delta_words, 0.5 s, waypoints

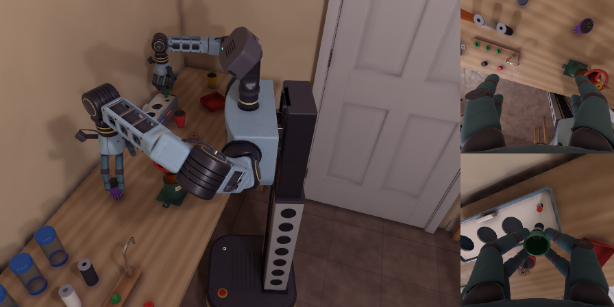R -300 903 1456, -1 100 -1, 62 1 79, 21, tips 19 -19 130, 19 18 130, -19 18 130, -19 -19 130. L -297 695 706, 0 100 0, 3 0 100, 112, tips 19 66 131, 19 -66 131, -19 -66 131, -19 66 131. Base. Camera 1890, 0 67 74, 100 -1 0

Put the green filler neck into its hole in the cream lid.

R right 2 down 2 away 4 cw 1 close 15t500506498i500490497m500489496r500513496 L near 1 tipaway 0 B500500500
